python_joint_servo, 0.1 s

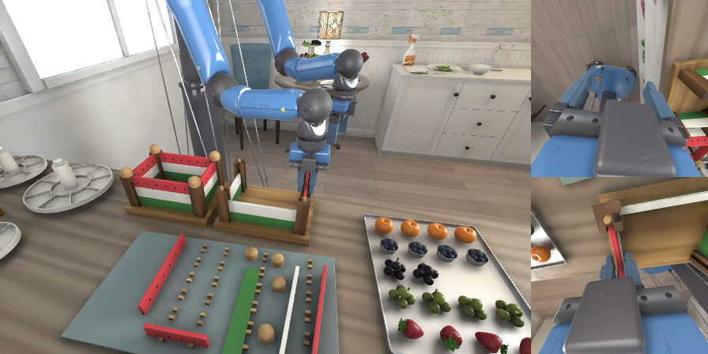R joints 9 20 81 0 -102 59, 552 -289 124, -1 1 -100, -93 -38 0, 20. L joints -27 26 80 0 -106 27, 532 -14 164, 0 0 -100, 0 -100 0, 94. Torso joints 804. Base. Camera 768 -806 539, -46 68 -57, 83 55 -1
right.servo_j([0.155, 0.354, 1.415, 0.005, -1.775, 1.027])
right.gripper.move(0.020)
left.servo_j([-0.471, 0.449, 1.393, 0.000, -1.843, 0.471])
left.gripper.move(0.094)
torso.move(0.804)
base.move(0.000, 0.000, 0.000)

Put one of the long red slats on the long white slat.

right.servo_j([0.158, 0.359, 1.487, 0.005, -1.851, 1.024])
left.servo_j([-0.471, 0.449, 1.394, 0.000, -1.843, 0.471])
